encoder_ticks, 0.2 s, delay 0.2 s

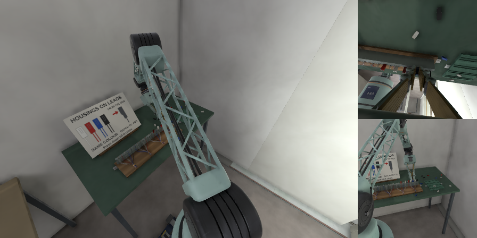R joints 27 64 71 -16 82 -19, 680 -426 92, -63 2 -77, -1 -100 -2, 11. Torso joints 181. Camera 35 145 820, 49 -58 -65, -76 -64 0
2350,2773,2861,1870,2977,1831,11,181

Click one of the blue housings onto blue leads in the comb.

2350,2776,2855,1869,2987,1831,25,181
